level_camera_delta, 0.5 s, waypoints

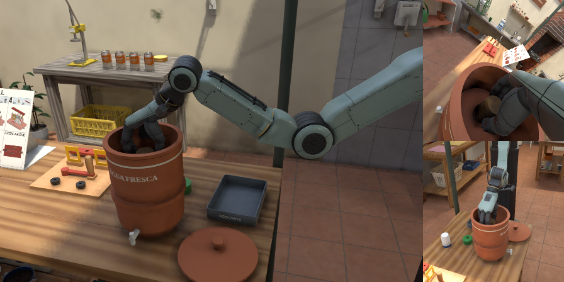R -184 455 825, 0 100 -1, -91 0 41, 56, tips 20 19 149, 31 93 150, 8 93 150, -13 48 80. Camera 681, -1 45 89, 100 1 0

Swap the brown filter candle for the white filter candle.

R499500500502584499499t500500500i500500500m500500500r500500500
